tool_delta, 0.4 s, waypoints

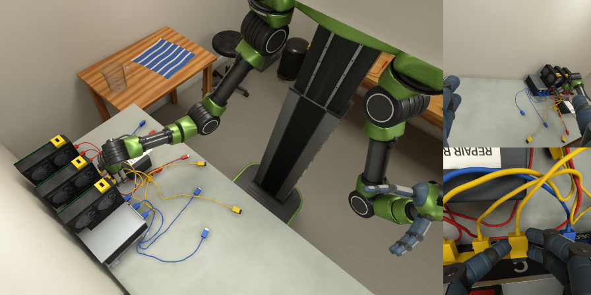R -351 996 491, -1 99 -13, 78 -7 -62, 15, tips 0 -15 144, 12 18 145, -12 17 146. L 427 588 209, -91 30 -29, -39 -34 86, 126, tips 0 75 145, 12 -74 147, -12 -74 147. Base. Camera 1934, 6 83 55, 100 -7 0

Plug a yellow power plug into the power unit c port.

R499499525500500500485t500529484i500473487m500471486 L500500499500500500500 B500500500
